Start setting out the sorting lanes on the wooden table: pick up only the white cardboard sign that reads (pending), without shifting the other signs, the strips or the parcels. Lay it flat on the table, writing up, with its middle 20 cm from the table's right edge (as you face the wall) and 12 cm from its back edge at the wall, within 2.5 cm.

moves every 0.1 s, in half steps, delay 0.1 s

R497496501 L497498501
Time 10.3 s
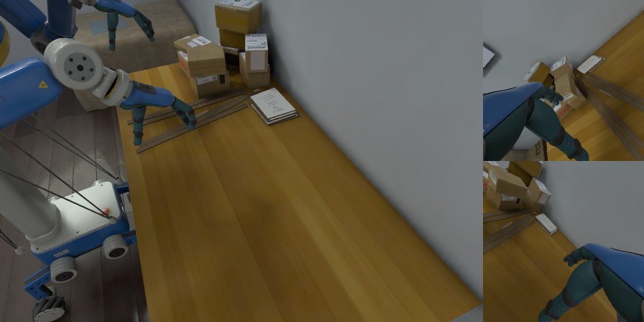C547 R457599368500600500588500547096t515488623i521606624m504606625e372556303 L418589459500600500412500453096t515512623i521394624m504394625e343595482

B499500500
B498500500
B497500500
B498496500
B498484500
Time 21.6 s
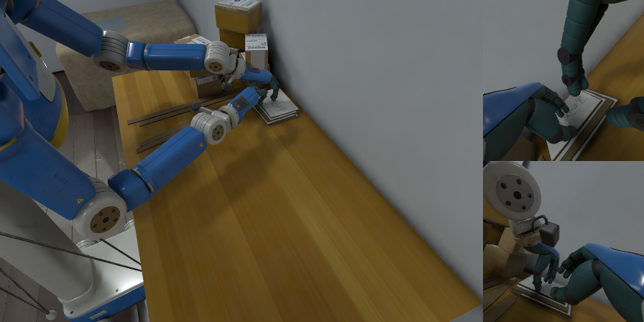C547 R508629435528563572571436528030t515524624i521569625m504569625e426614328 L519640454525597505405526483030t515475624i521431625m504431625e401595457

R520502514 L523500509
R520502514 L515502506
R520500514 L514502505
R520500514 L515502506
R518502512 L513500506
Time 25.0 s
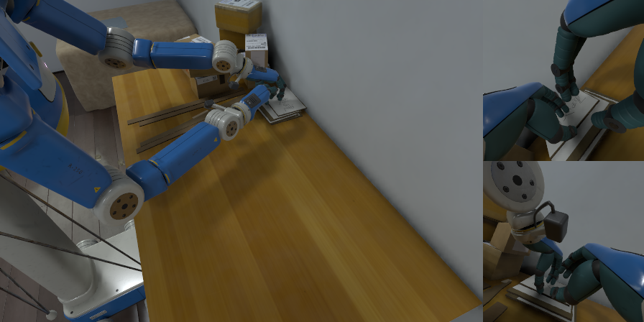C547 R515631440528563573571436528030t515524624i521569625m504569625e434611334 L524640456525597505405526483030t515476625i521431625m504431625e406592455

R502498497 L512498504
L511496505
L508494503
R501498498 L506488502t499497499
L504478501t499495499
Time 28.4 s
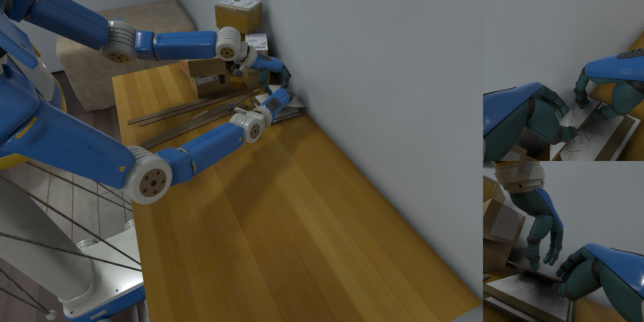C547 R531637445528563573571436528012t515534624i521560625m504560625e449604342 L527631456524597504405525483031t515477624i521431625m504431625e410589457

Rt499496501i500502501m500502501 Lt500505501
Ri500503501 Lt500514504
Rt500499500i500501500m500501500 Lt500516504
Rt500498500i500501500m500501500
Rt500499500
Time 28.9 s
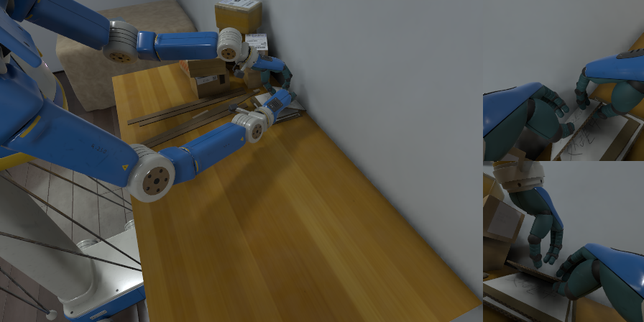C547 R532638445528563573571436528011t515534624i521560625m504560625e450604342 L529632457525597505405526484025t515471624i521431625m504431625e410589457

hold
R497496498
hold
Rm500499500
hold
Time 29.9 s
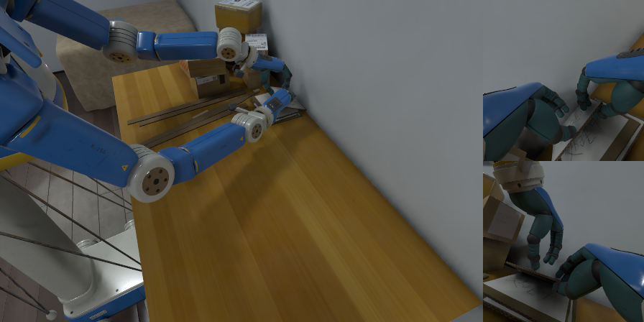C547 R532637445528563573571436528007t515534624i521557625m504557626e449604342 L529632457526597505405526484029t515475624i521431625m504431625e410589457

R500492500i500496500m500500499 L500492500t501501500
R500490500i500495500m500500499 L498490499
R503488499501500498500t501505499i500499499m500498499 L498484499
R504482501502500497500t501510497i500497498m500496499 L497476498
R511474502503500492500t502516495i499494496m500494498 L493464495
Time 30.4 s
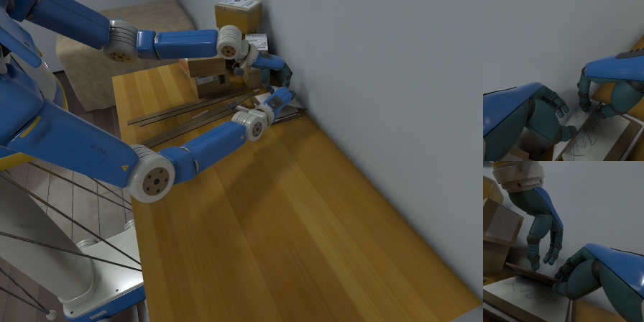C547 R532636445528562573571435528004t515534624i521552625m504556625e450604342 L529630457525597505405526484030t515475624i521431625m504431625e410588457

R514466505503500492500t501515495i499493497 L487454494e495492518
R515462506504500491500t501512496i499492497 L475446490
R513460502504500491500 L463438487
R507460490i500490496m500495498 L449436482
R500460471 L439440482
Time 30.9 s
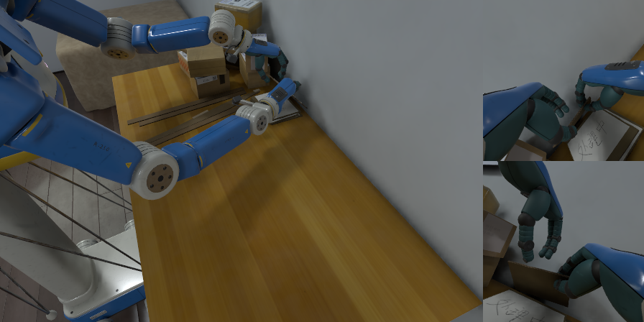C547 R536628447532558575566430526000t515539623i521552625m504554625e452603343 L523617455526597505405526483030t515476624i521431625m504431625e406588462

R506462446 L438448481
R513470429 L445460484
R519480430 L461474490
R517490444 L477486491
R512492469 L488494496
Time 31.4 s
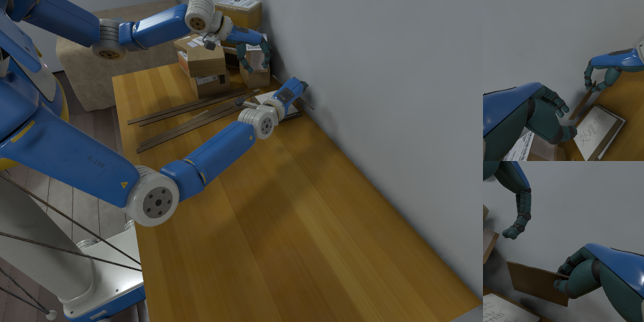C547 R539621433532558575566430526000t516538623i522552624m504553625e454605329 L511607452526596505405526484030t515476624i521431625m504431625e397590466

R504496488
hold
hold
R503498482 L492492494t500512500i500488500m500487500
R508500460 L482486490t500524500i500476500m500479500
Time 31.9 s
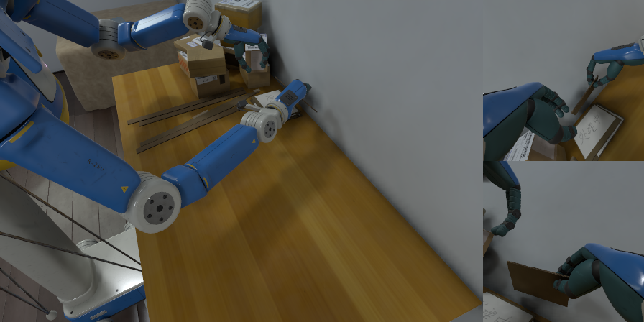C547 R540620430532558575566430526000t516538623i522552624m504553625e456605325 L510607452525597505405526483030t515476624i521431625m504431625e396590466

R514500434 L474482489t500523500i500477500m500481500
R517498419 L470480487m500485500
R521498403 L469480486
R523502392 L467480487
R525502386 L471480490
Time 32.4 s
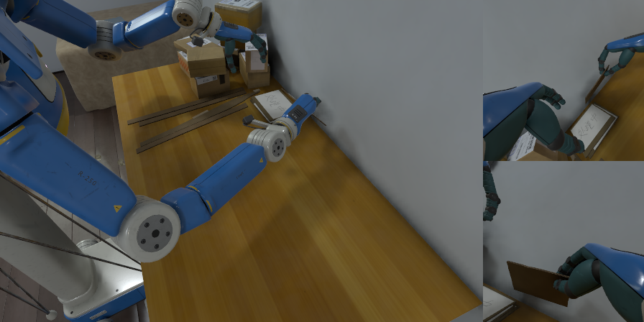C547 R545621411532558575566430526000t516538623i522552624m504553625e458603310 L503603449526597505405526483079t515500624i521406625m504407626e393591467

R526502389 L477484491
R526502389 L486490493
R525502391t500511497i498491496
R525500391
R525502391
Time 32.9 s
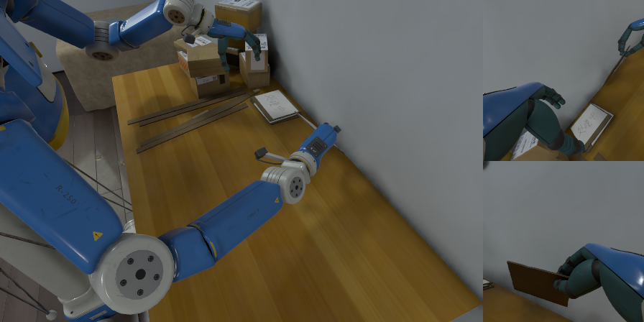C547 R551622383532558575566430526000t515538623i521552624m504553625e461594289 L499601447526597505405526483080t515500624i521406625m504406626e391592468

R525502391
R523502389
R524502388
R525504391
R525504391
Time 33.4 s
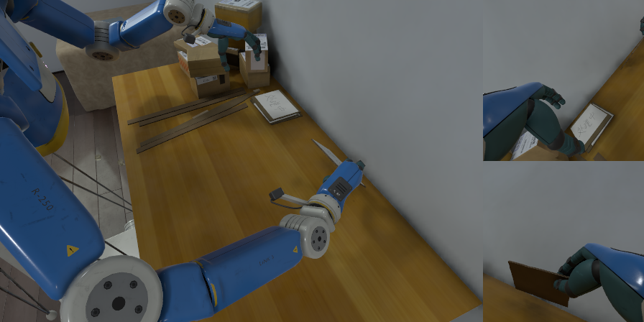C547 R558624355532558575566430526000t515538624i521552624m503553625e463583274 L499601447525597505405526484080t515500624i521406625m504406626e391592468

R525504391
R525506393
R526510396t499511496m501495497
R525516403
R522522418
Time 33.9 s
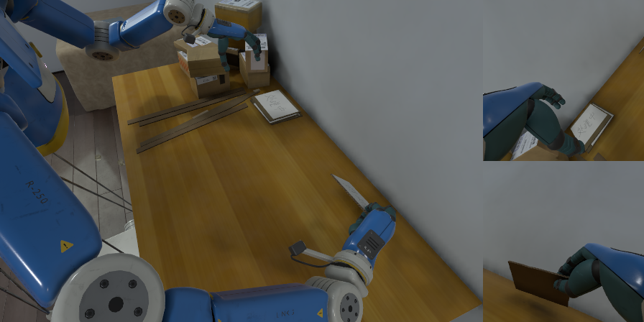C547 R565626327532558575566429526000t515539624i521552624m504553625e466576271 L499601447525597505405526484080t515500624i521406625m504406626e391592468

R519524440
R513524456
R503524475
R491524489
R486520495499500502500 L496496502
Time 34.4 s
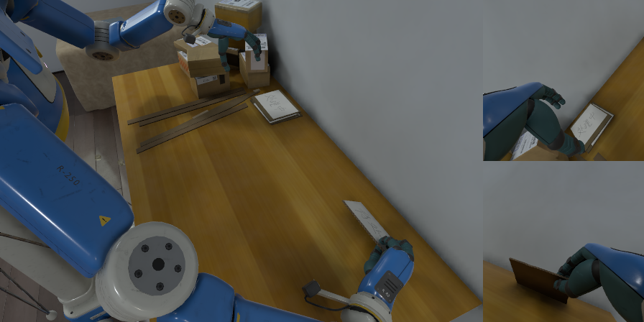C547 R569633315532558575566429526000t515538624i521552624m504553625e473578281 L500601447525597505405526484080t515500624i521406625m504406626e391592468

R485516497498500503500
R488512496498500503500
R489512498498500503500
R493506500498500503500
Rt502513495i500494497
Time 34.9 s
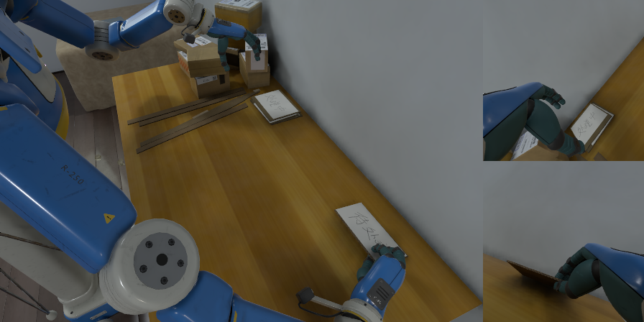C547 R566638314531559574567431527001t513537624i521550624m504555625e473580283 L499601447525597505405526484080t515500624i521406625m504406626e391592468

hold
hold
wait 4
R496500502498500503500t501507498i499498499m500496499
R496504502498500506500t500501500i500500501m500499500
R497508501496500509500t500498500i500502500m500502500
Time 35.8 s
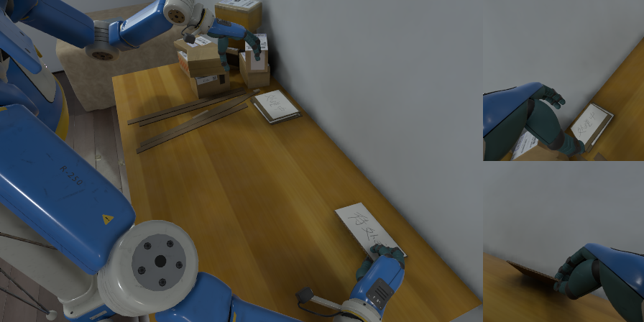C547 R566638314531560574568432527001t513536624i521550623m504555625e472580283 L499601447525597505405526484080t515500624i521406625m504406626e391592468

R499510502496500512500t500496500i501504500m500504499
R499508502495500514500t501491500i501516502m500511500
R497506501494500513500t502477499i500528501m500519500
R496502499495500511500t502479499i500523501m500518499
R492496497497500508500t501488500i499514500m500513500
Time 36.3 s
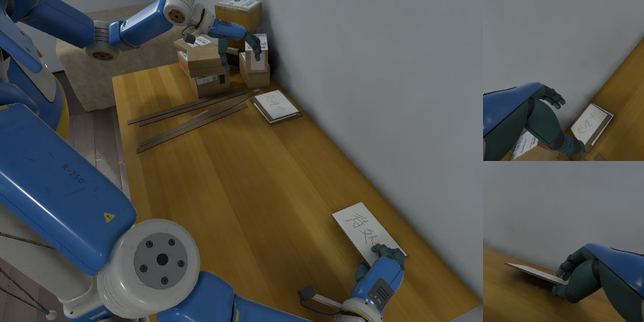C547 R566641314524565572574440530025t514525624i522564625m504567625e473579282 L500601447525597505405526484080t515500624i521406625m504406626e391592468

R487496498t500493500i500505500
R482496495t500495501
R477494491t500495501i500501500 L499498502
R471488490t499495501
R462474481t499495501
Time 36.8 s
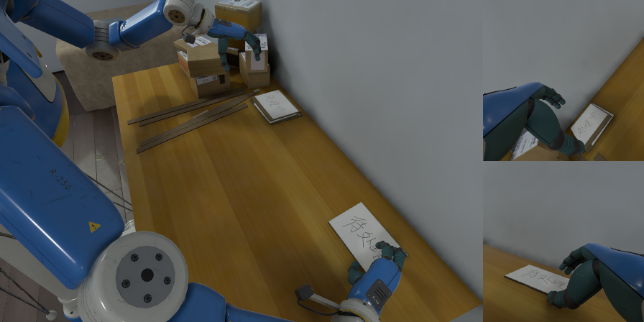C547 R563641313522567571576443530049t516516624i521579625m504580625e470577276 L499601447525597505405526484080t515500624i521406625m504406626e391592468

R455458474t499497500
R451440469499500502500t499501500
R451428469497500505500t500503500
R454428471496500509500
R460436477496500509500
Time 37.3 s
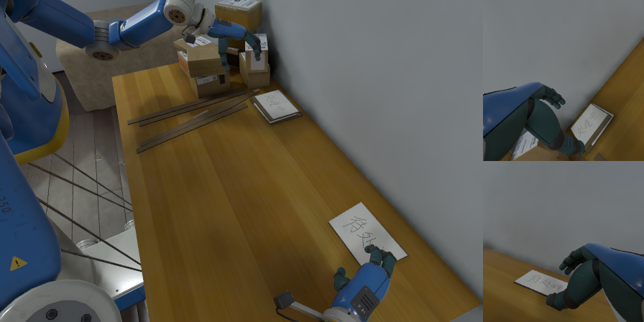C547 R553631306521568570577445531052t515512625i521579625m504580625e459565258 L500601447525597505405526484080t515500624i521406625m504406626e391592468

R471452482497498508500
R481470489499498504500
R489484495
hold
R497496501
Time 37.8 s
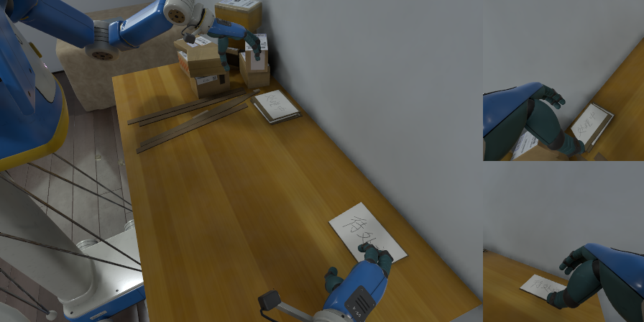C547 R546621302517571568580450532051t515514625i521579625m504580625e455553250 L499601447525597505405526483080t515500624i521406625m504406626e391592468

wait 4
R496496502
hold
hold
hold
L507508505t500487500i500512500m500511500
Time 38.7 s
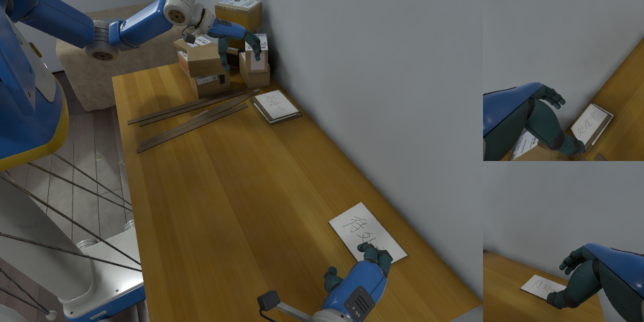C547 R546621302517571569580450532051t515514625i521579625m504580625e455553250 L499601447525597505405526484080t515500624i521406625m504406626e391592468

L519522508
L534536511t500487500i500511500m500511500
L544546513t500489500i500512500m500512500
L549552514t500490500i500512500m500512500
L549554514t500491500i500511500m500512499
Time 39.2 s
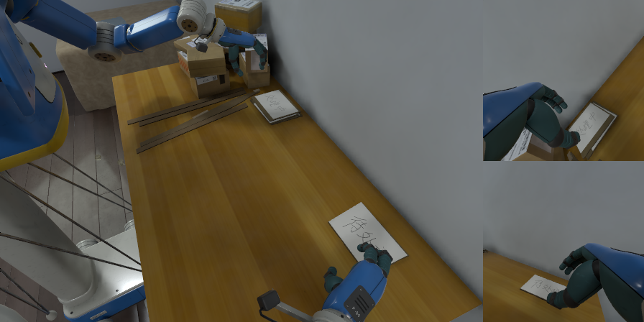C547 R546621302517571569580450532051t515514625i521579625m504580625e455553250 L507610450525597505405525483048t515484624i521422626m504421626e394592466

L549552514t500497500m500506500
L549554514t500498500m500503500
L550552515t500497500m500501500
L547554516t500499500i500502500m500502500
L546554515t500494499i500505499m500503499
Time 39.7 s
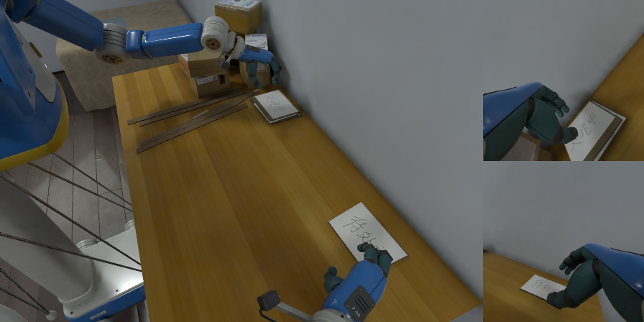C547 R546621302517571569580450532051t515514625i521579625m504580625e455553250 L520624453525597505405525484032t515478624i521431626m504430626e402591461

L541556514t500498500i500499500m500501500
R497494501 L532550510i500498500m500499500
L520542509
L511530505
L507522505
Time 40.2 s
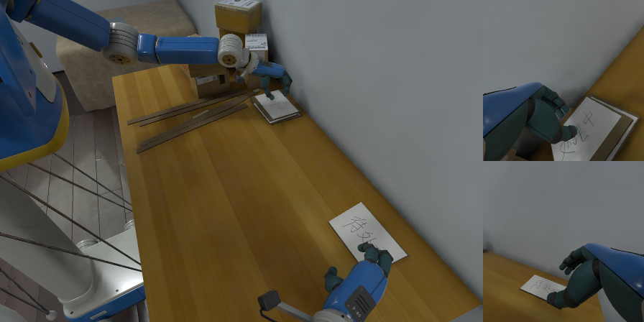C547 R546621302517571569580450532051t515514625i521579625m504580625e455552250 L529637456525597505405526484030t515475624i521431625m504431625e410589456

L503516502
L499510502
L497504501
L496500499
L491498499
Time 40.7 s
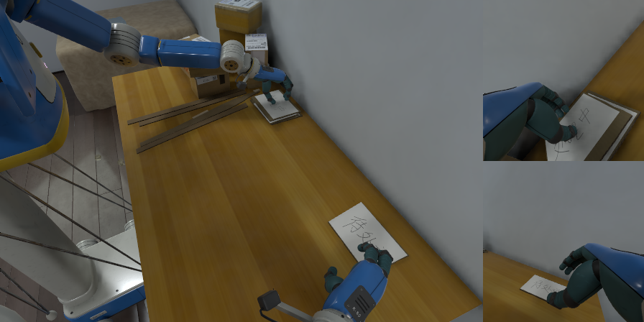C547 R546621302517571569580450532051t515514625i521579625m504580625e455552250 L530641456525597505405526484030t515475624i521431625m504430625e412589454

L488498496t500501500
L485498497
L485498497
L489496498t499501500
L494492498t499502500
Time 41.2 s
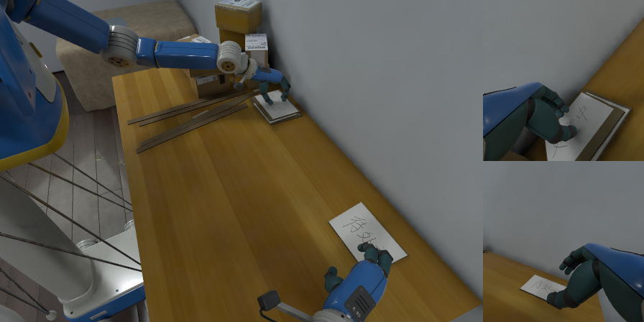C547 R546621302517571569580450532051t515514625i521579625m504580625e455552250 L528641455525597505405526484029t515475624i521431625m504430625e409591454

L497486501
L497482501t500501500e500492510
L497486501t500499500
L497492501
hold
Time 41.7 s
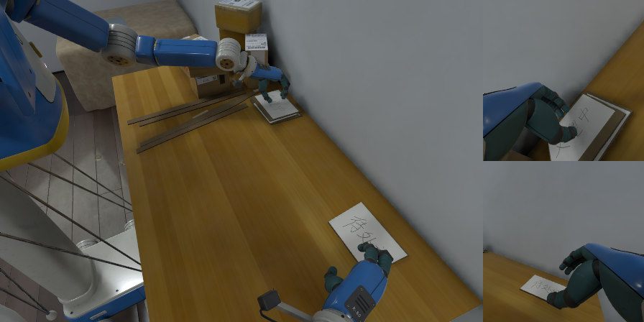C547 R546621302517571569580450532051t515514625i521579625m504580625e455552250 L527638455525597505405526483030t515476624i521431625m504430625e409590456

hold
L497506501
L497514501
L497514501
L497508501
L496502499
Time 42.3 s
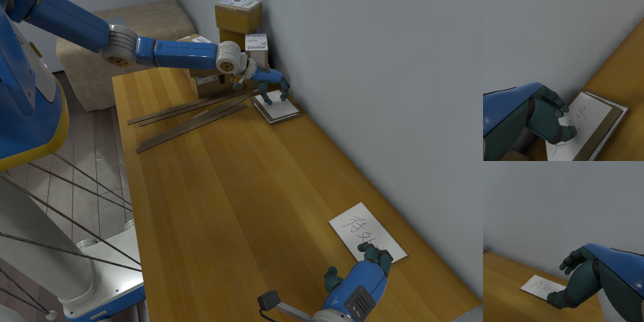C547 R546621302517571569580450532051t515514625i521579625m504580625e455552250 L527641455525597505405526484030t515475624i521431625m504430625e409590455

L492504497t500501500
L488502496
L486502495
L487502498t501503501
L489502498t501504501
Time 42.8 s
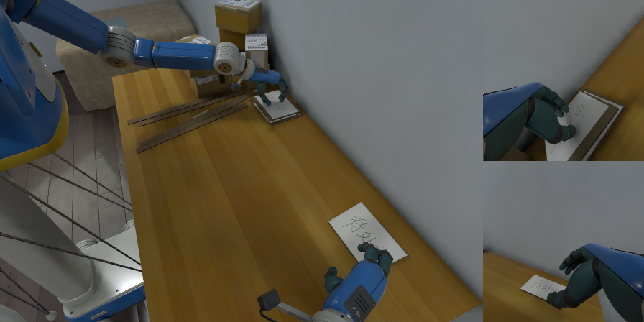C547 R546621302517571569580450532051t515514625i521579625m504580625e455552250 L526641454526597505405526484028t514473624i521431625m504430625e407591455

hold
Lt501505501
L496502502
Lt501505501
hold
L496498502t500505501
L494490501
L481482496499500502500t500505501
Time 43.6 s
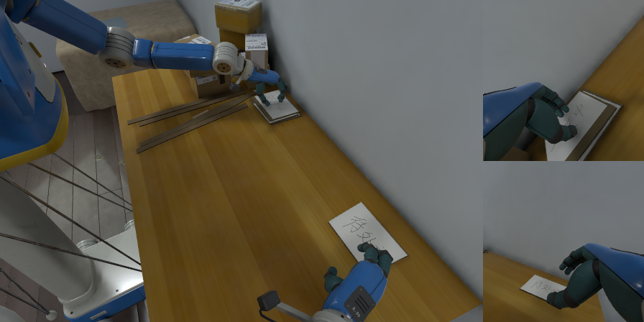C547 R546621302517571569580450532051t515514625i521579625m504580625e455552250 L525641454526597504405526484030t516475624i521431625m504430625e407592455

L456478489498500503500t500502501
L430482486498498511500t499498500
L410492486497496522500t499497499
L409498491496496527500
L421502494496496524500t500498499
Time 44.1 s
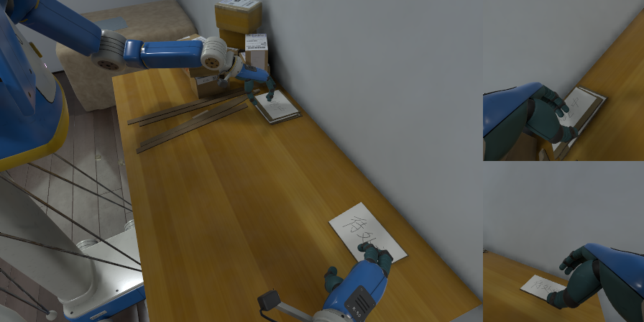C547 R546621302517571569580450532051t515514625i521579625m504580625e455552250 L512638451518598503403518482032t515478625i521431625m504430625e397595459

L445502496495496518500
hold
L493498500
hold
hold
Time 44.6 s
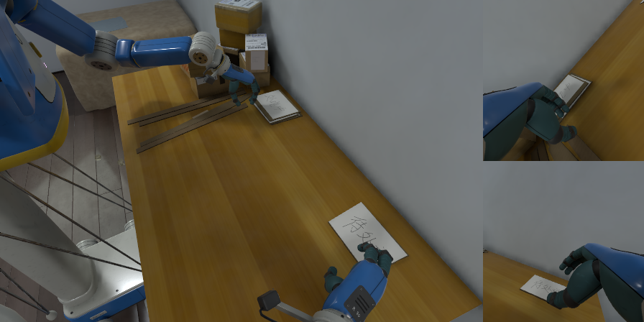C547 R546621302517571569580450532051t515514625i521579625m504580625e455552250 L501638450505600501402505479030t515476624i521431625m504430625e392596461

Lt504498501i500496501
Lt528485498i501477500m500488503
Lt548465485i503454493m499457502
Lt548447468i505436475m500438492
Lt522439456i504450474m500436479
Lt495449460i503474482
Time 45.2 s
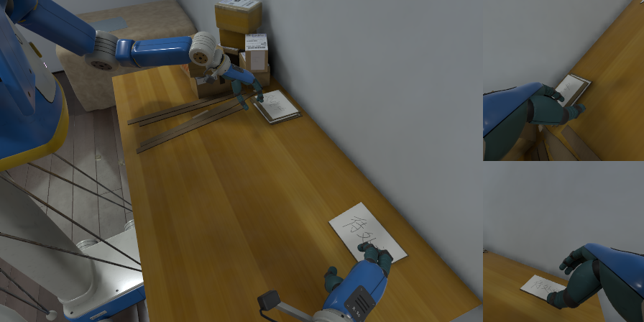C547 R546621302517571569580450532051t515514625i521579625m504580625e455552250 L501638450505600501402505479042t561447613i524387620m504393629e392596461

Lt488471477i501492493
Lt493488490i501495494m500490490
Lt494495498m500493493
L498504499t496498500
L501514496t496498500
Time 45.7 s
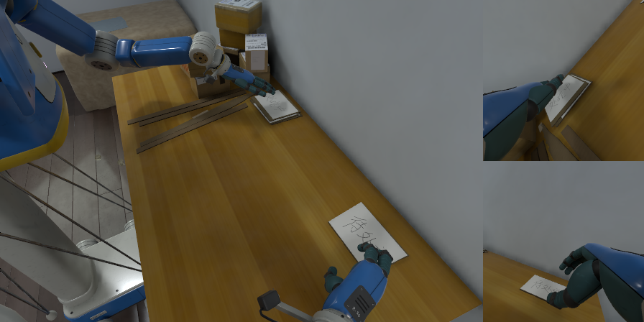C547 R546621302517571569580450532051t515514625i521579625m504580625e455552250 L501638450505600501402505479030t560398574i527358598m504349604e392596461

L502522494
L503524492
L502518494t501500500
L501508496
Lt499500500
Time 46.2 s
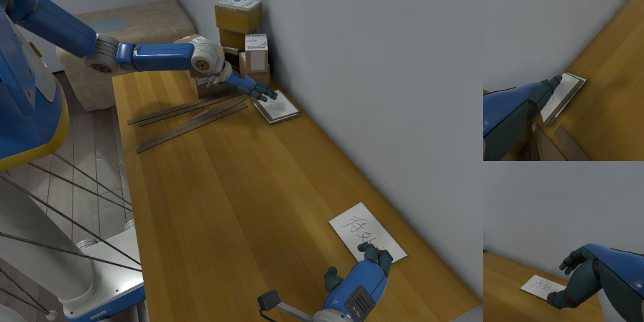C547 R546621302517571569580450532051t515514625i521579625m504580625e455552250 L502644449505600501402505479030t556396574i527357597m504347602e393598459

Lt497499500
Lt496499500
L497500501t496499500
L497514501t501500500
L497528501
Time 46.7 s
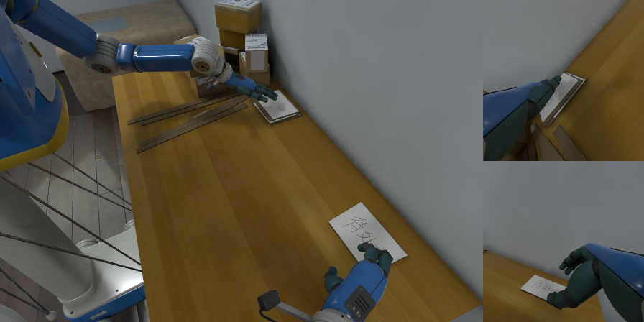C547 R546621302517571569580450532051t515514625i521579625m504580625e455552250 L502644449505600501402505479029t553395574i527357597m504347602e393598459

L497528501
L499520502
L499510502
L497504501
L491500499
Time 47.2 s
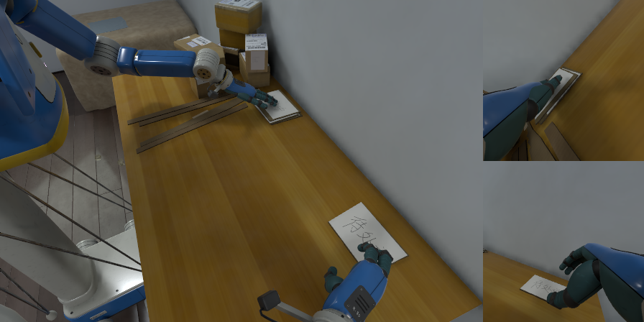C547 R546621302517571569580450532051t515514625i521579625m504580625e455552250 L502650449505600501402505479030t556396574i527357597m504346602e393599457

L488500496
L485498497m501501500
L485498497
Lm501502502
L496498499
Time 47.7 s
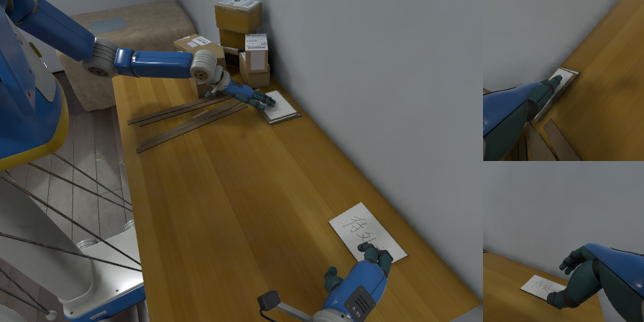C547 R546621302517571569580450532051t515514625i521579625m504580625e455552250 L500650448506600501402506479030t556396574i527357597m504346601e390600457

Lm500500501
Lm500502502
Lm500502502
L497492501
L497480501m500502503
L496464499m500502503
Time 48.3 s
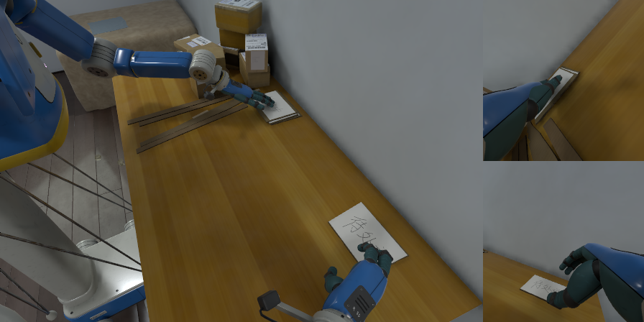C547 R546621302517571569580450532051t515514625i521579625m504580625e455552250 L499650448505600501402505479029t556396574i527357597m505347602e390600457

L492448497m500499500e500488517
L483434493
L470424487m500499498
L460422480m500499498
L452424474m500498497
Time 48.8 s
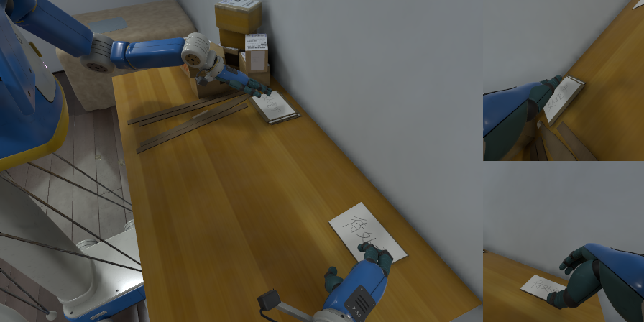C547 R546621302517571569580450532051t515514625i521579625m504580625e455552250 L495635446506600501402506479029t556396574i527357597m505347603e388598461

L451430473m500498497
L455440477
L465454481
L473468486
L483480493
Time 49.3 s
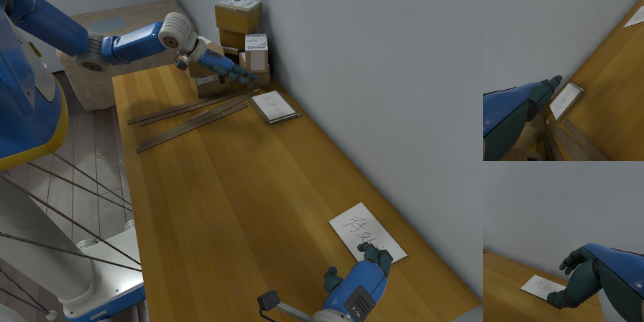C547 R546621302517571569580450532051t515514625i521579625m504580625e455552250 L485621440506600501402506479028t556396574i527357597m505349605e384598463

hold
hold
L497498501
hold
hold
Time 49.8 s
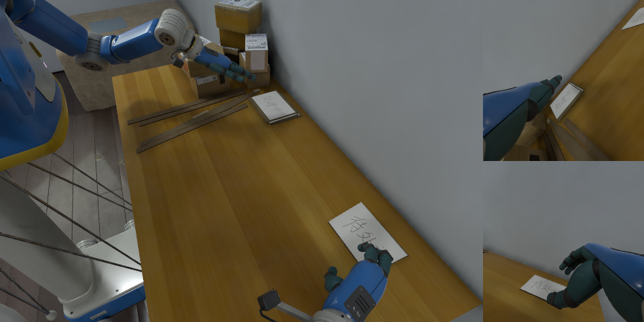C547 R546621302517571569580450532051t515514625i521579625m504580625e455552250 L484619439505600501402505479028t556396574i527357597m505349605e383598463

hold
hold
hold
hold
hold
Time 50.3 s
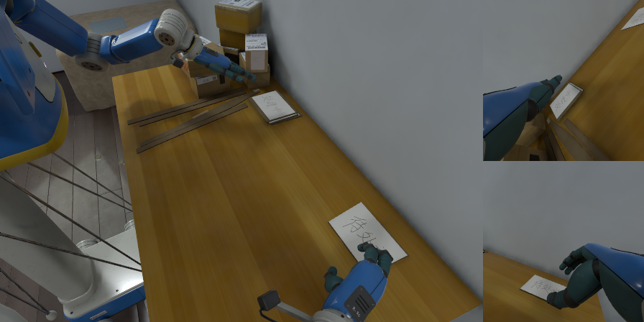C547 R546621302517571569580450532051t515514625i521579625m504580625e455552250 L484619439505600501402505479028t556396574i527357597m505349605e383598463

done
